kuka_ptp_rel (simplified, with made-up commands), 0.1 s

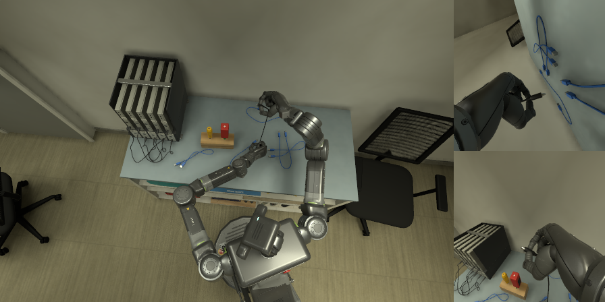R joints 110 28 -30 92 54 -104 76, 544 -157 533, 43 59 -69, 89 -40 21, 0, tips 18 36 106, 19 55 108, 7 45 63, -10 42 56, -22 42 51. L joints 85 8 -91 92 22 -26 -18, 546 -214 115, 86 -37 -35, 39 92 0, 0, tips 18 -37 105, 19 -50 107, 7 -44 66, -10 -40 59, -21 -40 53. Torso joints 195. Base. Camera 120 141 1354, 33 -13 -93, -35 -94 1

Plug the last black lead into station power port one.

L: GRIP(9.8)
L: SET_thumb({thumb_x -1.0, thumb_y 6.5, thumb_z 1.0})
L: SET_index({index_x -1.5, index_y -8.4, index_z 1.4})
L: SET_middle({middle_x -0.5, middle_y 0.0, middle_z 2.6})
L: SET_ring({ring_x 0.0, ring_y 0.1, ring_z 1.0})
